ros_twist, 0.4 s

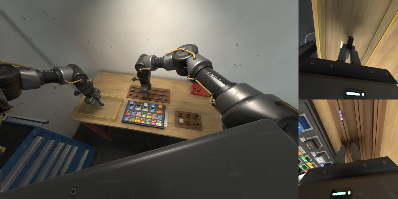R 597 -105 23, 0 0 -100, 92 -39 0, 20. L 583 249 35, 0 0 -100, 92 -39 0, 13. Base. Head -14 56. Camera 120 -17 661, 54 -14 -83, -24 -97 0

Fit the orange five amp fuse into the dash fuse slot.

right_twist: {linear: {x: 0.001, y: 0.001, z: -0.042}, angular: {x: 0.00, y: 0.00, z: 0.00}}
right_gripper: {position: 0.020}
left_twist: {linear: {x: 0.000, y: 0.000, z: 0.000}, angular: {x: 0.00, y: 0.00, z: 0.00}}
left_gripper: {position: 0.000}
cmd_vel: {linear: {x: 0.000, y: 0.000}, angular: {z: 0.000}}
head: {pan: 0.00, tilt: 0.00}
